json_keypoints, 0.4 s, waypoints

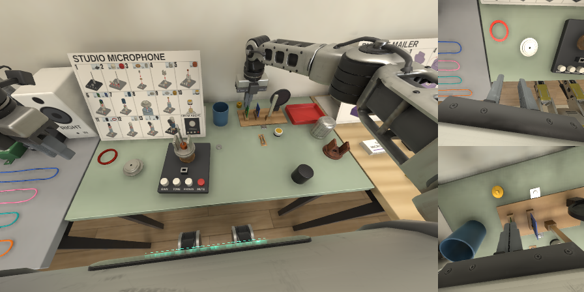R 598 -179 71, 0 0 -100, 0 -100 0, 0. L 330 340 191, 0 0 -100, -26 -97 0, 30. Base. Head -6 55. Camera 112 -8 476, 57 -6 -82, -11 -99 0
{"right": {"points": [598.2, -179.0, 190.7, 598.5, -168.4, 70.7, 598.4, -188.7, 70.6]}, "left": {"points": [330.2, 339.5, 311.2, 323.9, 315.3, 191.1, 337.0, 363.9, 191.2]}, "base": [0.0, 0.0, 0.000], "head": [-0.105, 0.960]}

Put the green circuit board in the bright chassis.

{"right": {"points": [576.5, -173.6, 228.9, 578.0, -163.3, 108.9, 575.9, -183.2, 108.9]}, "left": {"points": [330.0, 339.5, 311.3, 323.7, 315.4, 191.3, 336.9, 364.0, 191.3]}}
